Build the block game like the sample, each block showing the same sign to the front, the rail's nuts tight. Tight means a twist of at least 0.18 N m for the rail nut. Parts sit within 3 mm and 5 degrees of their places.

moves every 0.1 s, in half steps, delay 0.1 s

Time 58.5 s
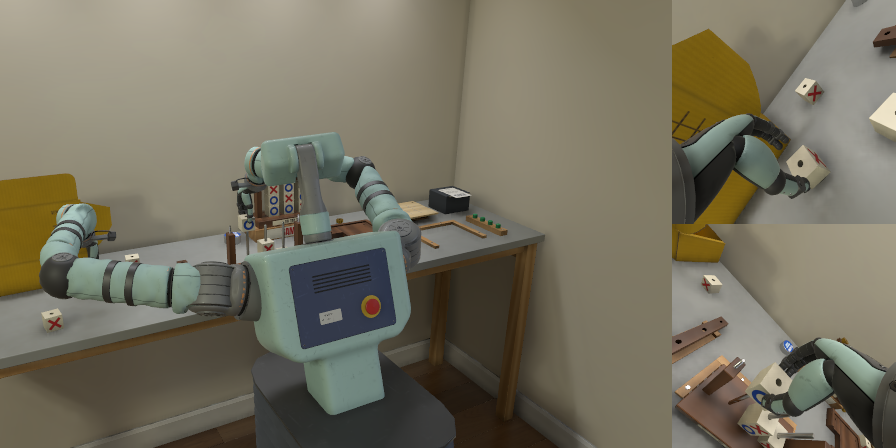C519 R442629640500600500452500588034t514515604i518561605m504561605e522598647 L340660615500600500531500405052t513493605i518428606m504428606e367621522

R504526500 L502524496
R503540501 L502526499
R503550498 L502520499t500497500i500501500m500503500
R503554498e496544512 L502512499t500492500i500506500m500509500
R503552498e495546510 L503504498t500488500i500510500m500512500
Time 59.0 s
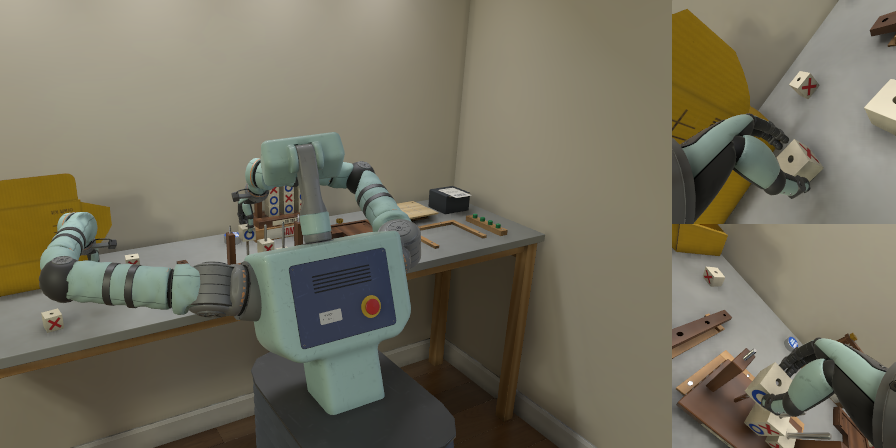C519 R442640640500600500452500588034t514515604i518561605m504561605e522605650 L340667615500600500531500405050t513492605i518429606m504430606e367624522

R503550498 Lt500489500i500510500m500513500
R503542498 Lt500489500i500512500m500513500
R503530498 Lt500500499i500504500m500502499
R502520499 Lt500494499i500503499m500502498
R502510499 L502494499t500488497i499504498m500502497
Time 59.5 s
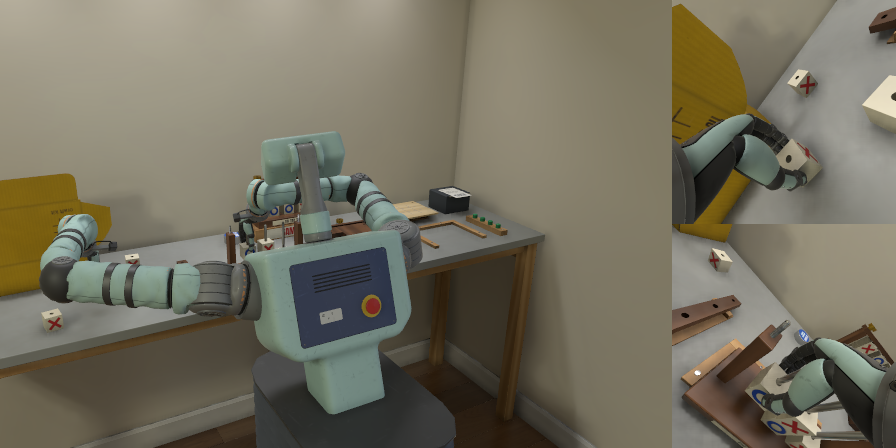C519 R442652640500600500452500588033t514515604i518561605m504561605e521612651 L340667615500600500531500405035t513487605i518439606m504440607e367623521

R503504498t500509499i500494499m500498500 L502490499500496500500t501486497i499505498m500504498
Rt500503500i500498500m500499500 L503490498500482500500t501487498
Rt500499500i500501500m500501500 L503494498500466500500i500508499m500506499
Rt500499500i500501500 L504496500498440501500
R503494501t500498500i500502500m500502500 L504496500498418501500
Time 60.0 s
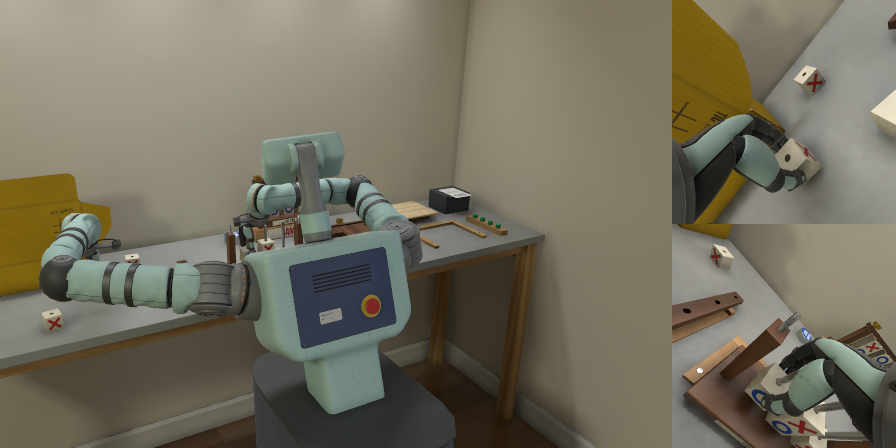C519 R442654640500600500452500588036t514514605i518563606m504562605e522613651 L340666615500600500550500413033t513485604i518438606m503439606e367622522

R503482501t500498500i500502500m500502500 L503494501501410502500
R503466498t500495500i500506500m500506500 L502494499501412502500
R503450498t500496500m500506500 L502494499499434503500
R502438499t499497500 L503496501498458501500
R502434499t499499500 L504500500500480500500
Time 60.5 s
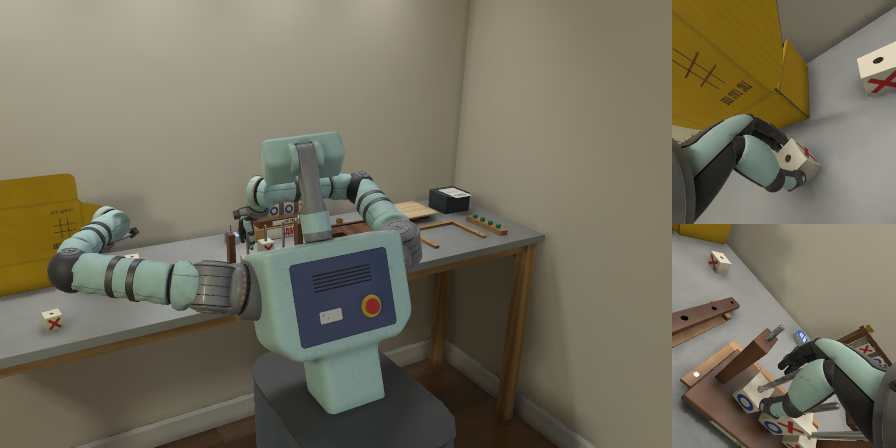C519 R442646641500600500452500588047t513509605i518568606m504568605e522606650 L340666615500600500595500468033t513485605i518439606m503439606e367622532

R506438501 L503500498t500491499i500505499m500504499
R516452511500502500500e514486500 L503500498t500497500i500502500m500501500
R529470524e527504509 Lt500501500i500499500m500499500
R549486545 L503496501t500501500i500498500
R564492562 L502494499t500501500i500498500m500498500
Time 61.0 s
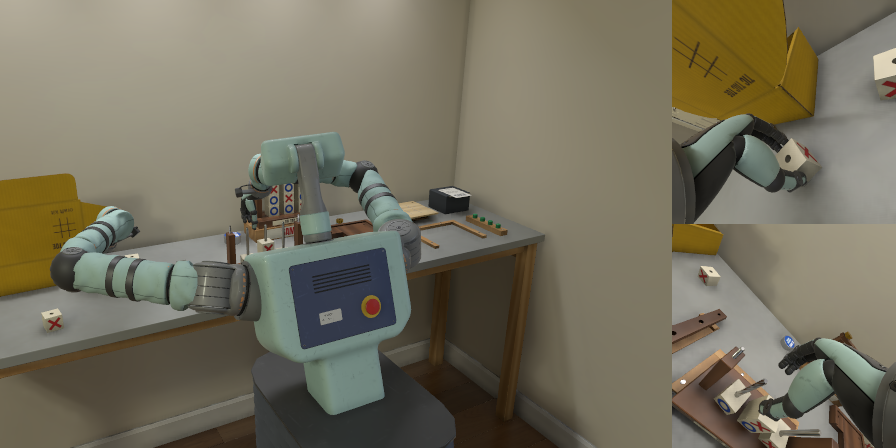C519 R446634645500600500452500588048t513509605i518569606m504569605e529603651 L340667615500600500596500473036t513487605i518438606m503438606e367623533

R574498570 L503484498t500502500i500497500m500497500
R577502572500502500500 L503470498t500505500i500494500m500493500
R577502572 L502466499t500507500i500492500m500491500
R575502571500502500500e571536505 L502468499500502500500t500504499m500493499
R571504569 L503478501500516500500m500497499e501492497
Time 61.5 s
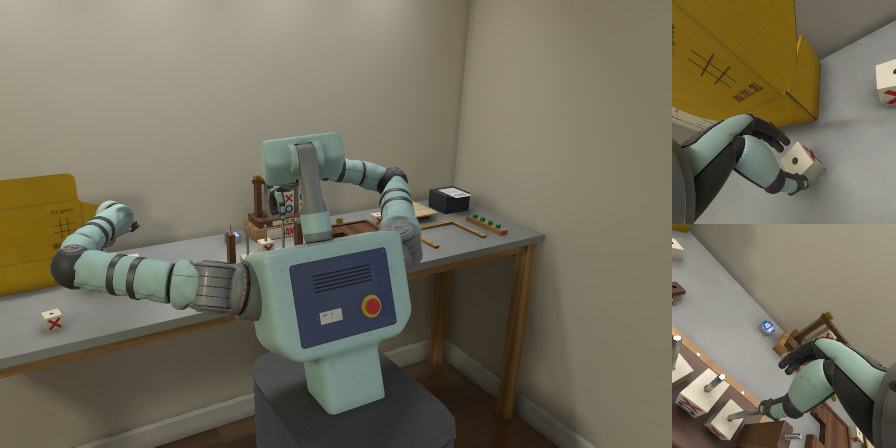C519 R466634665499600500453500588048t513509605i518569606m504569605e552610654 L340662615500600500596500473050t513492605i518430606m503430606e367621533

R564506562 L502492499500536500500
R545508543 L502496496500566500500
R528512523 L502498496500590500500
R512508509 L501496497500602500500
R504502502 L501496497502604499500
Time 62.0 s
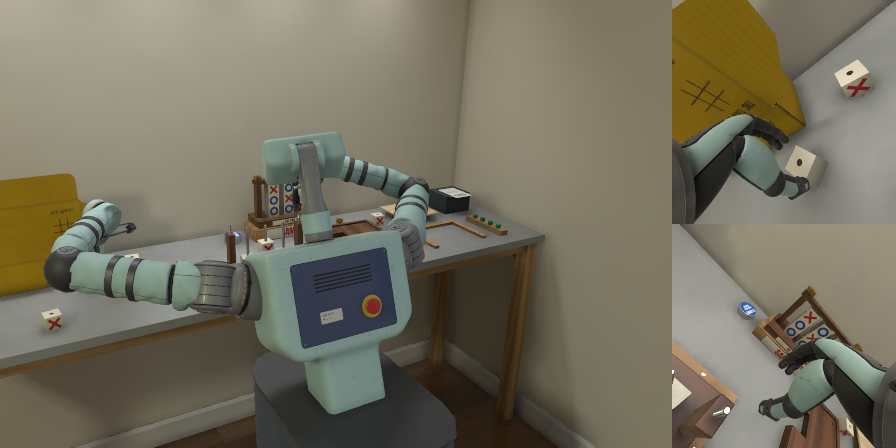C519 R479638678500600500454500589048t513509605i518569606m504569605e562614653 L340660615500600499565499424052t513493604i518428606m503428605e367620523

L500496500502604499500
L500496500502600499500
L502496499502578499500
L502498499503554501500
L503496498501532502500
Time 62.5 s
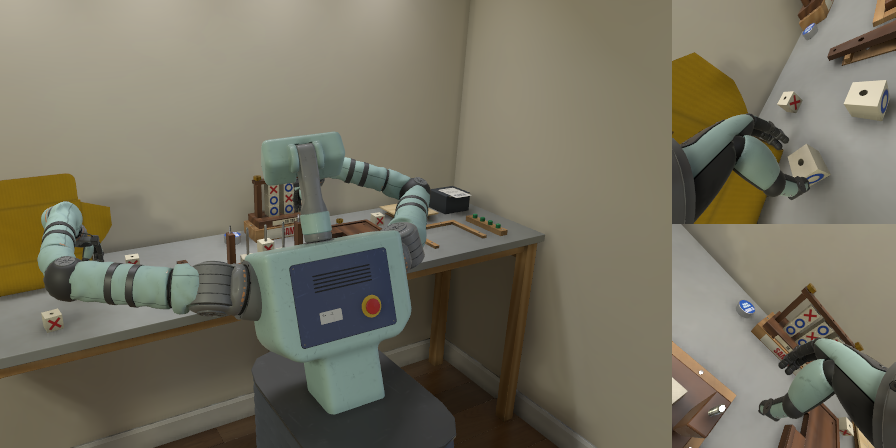C519 R479638678500600500454500589048t513509605i518569606m504569605e562614653 L340660615500600500485500401052t513493604i518428606m503428605e367627528

L503496498498516501500
L502496499498508501500
hold
hold
hold
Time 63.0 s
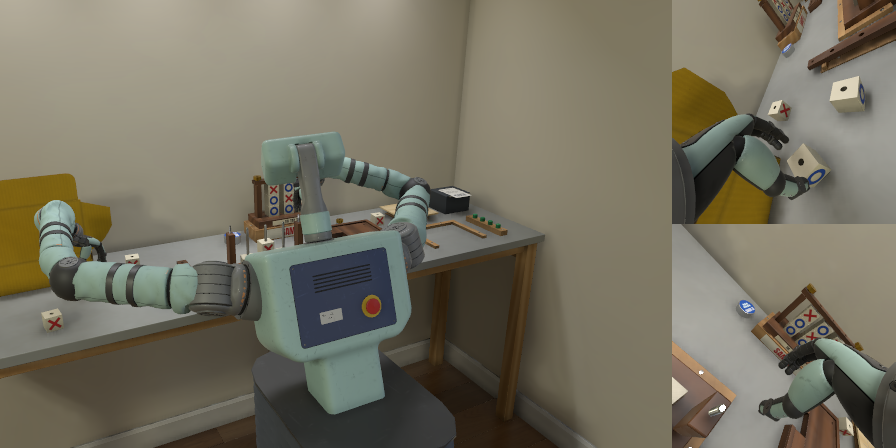C519 R479638678500600500454500589048t513509605i518569606m504569605e562614653 L340660615500600500473500404052t513493604i518428606m503428605e367627531

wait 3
R499496498
hold
R502498499
L503496498
hold
L503498498
L503510498500498500500
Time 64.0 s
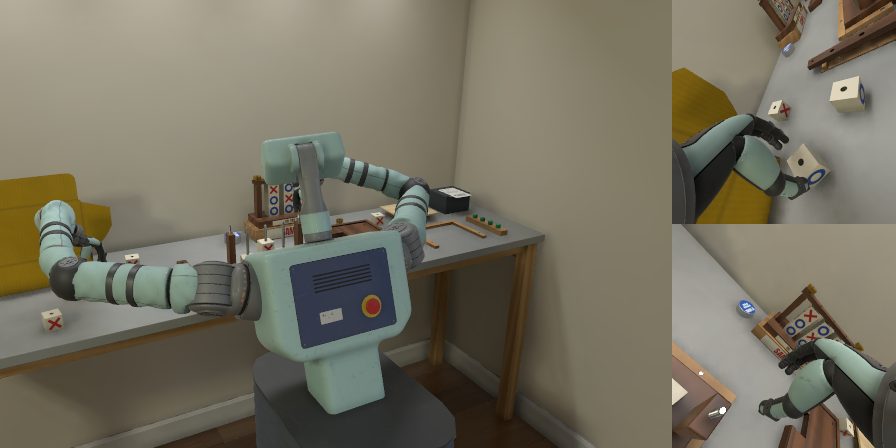C519 R478638678500600500454500589048t513509605i518569606m504569605e562614653 L340660615500600500473500404052t513493604i518428606m503428605e367627530

L505522497500494500500
L505524497
L502520496t500495500i500501499m500503500
L502512499t500490500i500506499m500508500
L502504499t500487501i500511500m500512500
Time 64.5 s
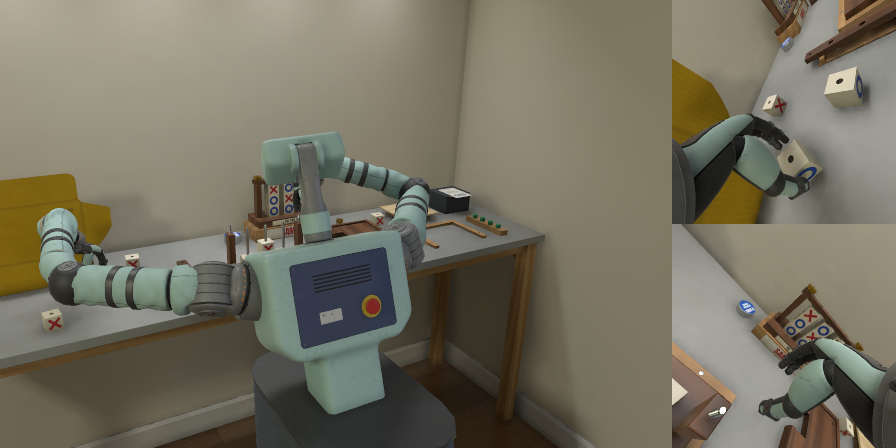C519 R478638678500600500454500589048t513509605i518569606m504569605e562614653 L340667615500600500476500403048t513490604i518429605m503430605e367630529

L503500498t500488500i500512500m500512500
Lt500496500i500512500m500509500
Lt500499499i500500499m500501499
L502496499t501493499i500501499
L502488499t501486498i499502499m500501499
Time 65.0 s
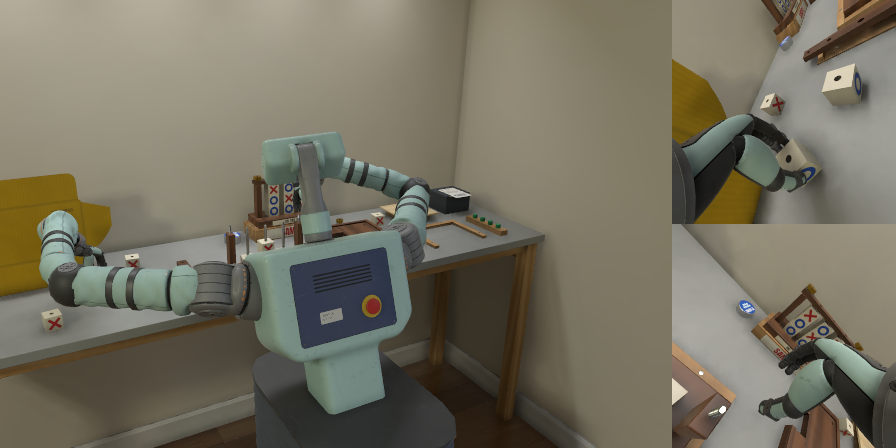C519 R478638678500600500454500589048t513509605i518569606m504569605e562614653 L340667615500600500476500403035t512486605i518438605m503438606e367630529

L504476500t501488498i499505499
L517460497500496500500t501489498i500507499m500505499
L533450496500492500500i500508499
L552440496501488502500t500490498m501506499
L569434497500484500500e501462476
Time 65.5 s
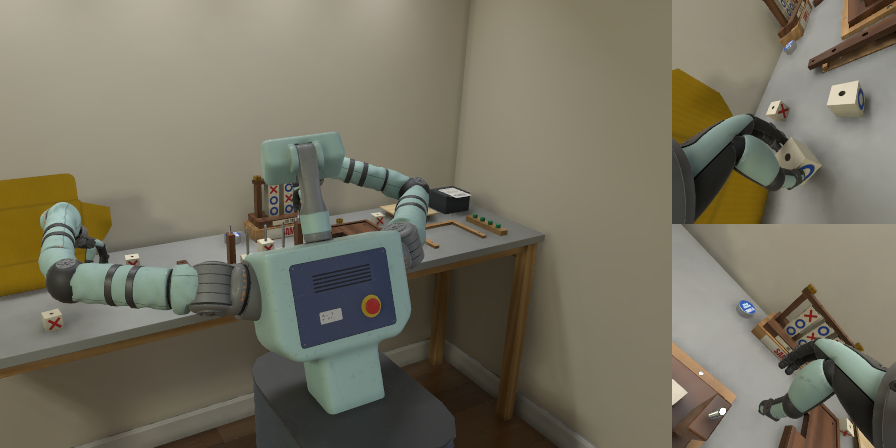C519 R478638678500600500454500589048t513509605i518569606m504569605e562614653 L345658615500600500480500402033t513483604i518437605m503437606e367624525

L581434497502482499500e503458482
L585438501502482499500
L590440508499482498500
L593450513499480498500
L593456520502480499500
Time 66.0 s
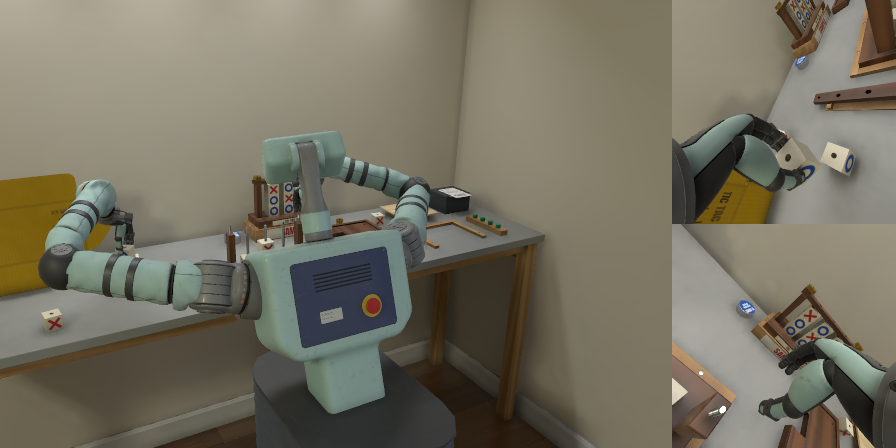C519 R479638678500600500454500589048t513509605i518569606m504569605e562614653 L368642616499600500498500400033t513484604i518438605m504438606e368615522

L595460524502480499500
L597462524499478498500
L596464525499478498500
L595468528502480499500
L596470530502480499500
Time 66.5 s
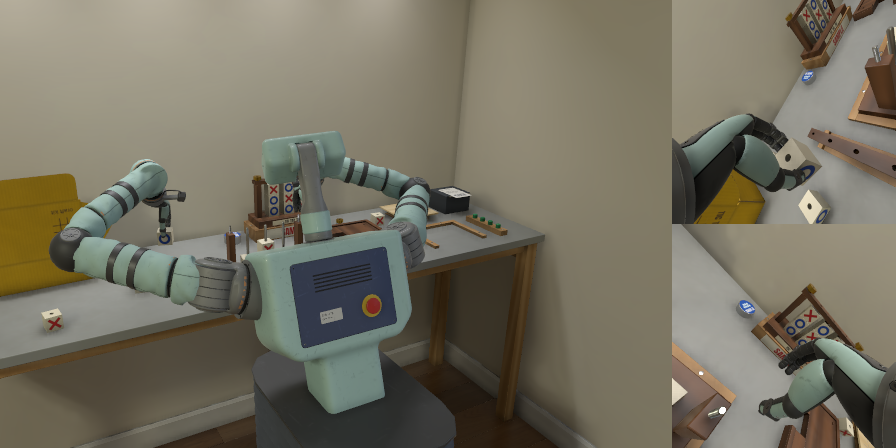C519 R478638678500600500454500589048t513509605i518569606m504569605e562614653 L394632624499600500518500402033t513484604i518438605m504438606e370609537

L596470530501478497500
L596470530499478498500
L596470530500480500500
L596472530502482499500
L595476528502482499500
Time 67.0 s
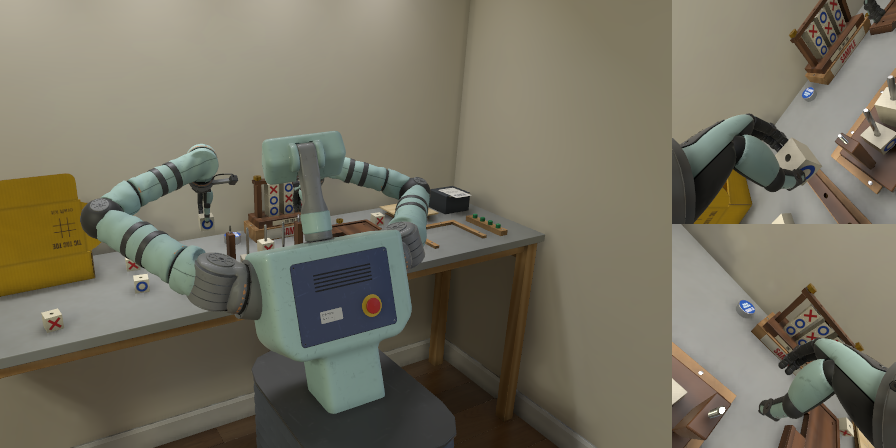C519 R479638678500600500454500589048t513509605i518569606m504569605e562614653 L421625633499600500537500407033t513484604i518438605m504438606e382598559

L590484527502482499500
L576496524502486499500
L557506516500490500500
L533514508500494500500
L514518500502498499500
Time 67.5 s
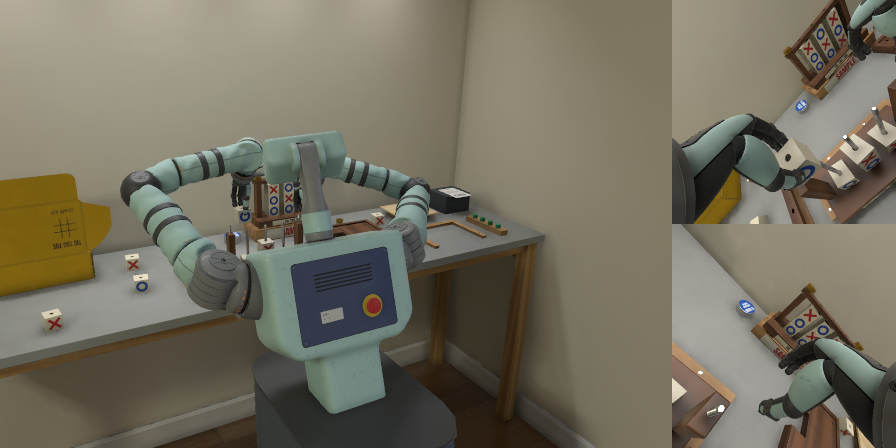C519 R479638678500600500454500589048t513509605i518569606m504569605e562614653 L441624640499600499549500413033t513484604i518438605m504438606e395590572

L503512498
L501506497
L501502497
L499498498500498500500
hold
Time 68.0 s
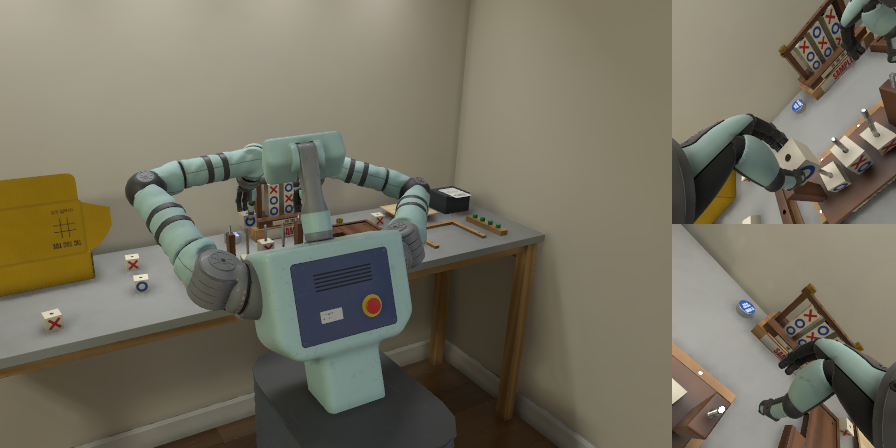C519 R479638678500600500454500589048t513509605i518569606m504569605e562614653 L442627640500600500550500413033t513484604i518438605m504438606e396591573

L500498496500500500500
L500498496
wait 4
L498498497
hold
L498496497
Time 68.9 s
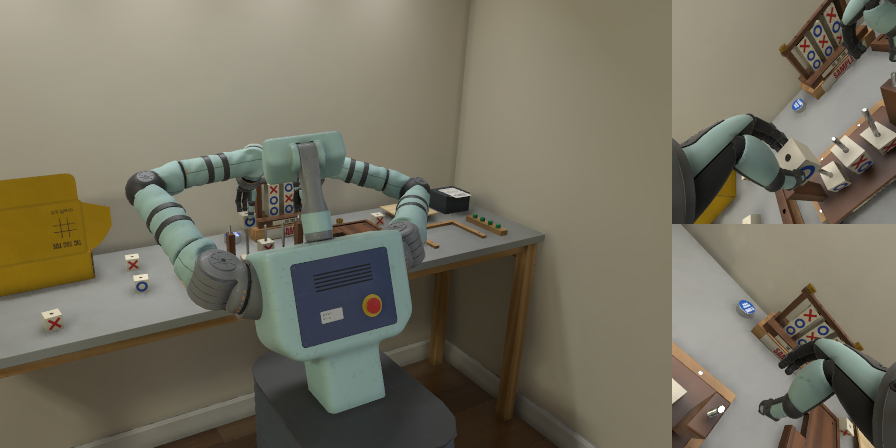C519 R479638678500600500454500589048t513509605i518569606m504569605e562614653 L442628640500600500550500414033t513484604i518438605m504438606e395591573

hold
hold
L501492497500504500500
L499488498500510500500
L498486497500514500500
